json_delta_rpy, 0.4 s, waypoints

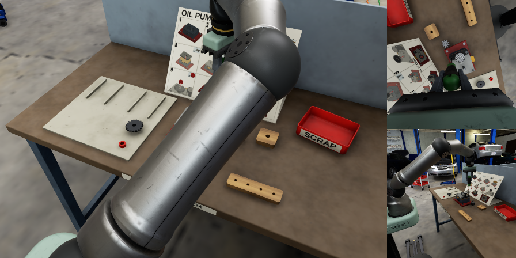R 636 27 245, 0 0 -100, -95 32 0, 33. Camera -47 -217 741, 64 31 -70, 43 -90 -1

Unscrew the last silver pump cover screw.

{"arm": {"position": {"x": 2.0, "y": -0.4, "z": -1.9}, "rotation": {"roll": 0.1, "pitch": -0.2, "yaw": 53.5}, "grip": 0.00}}
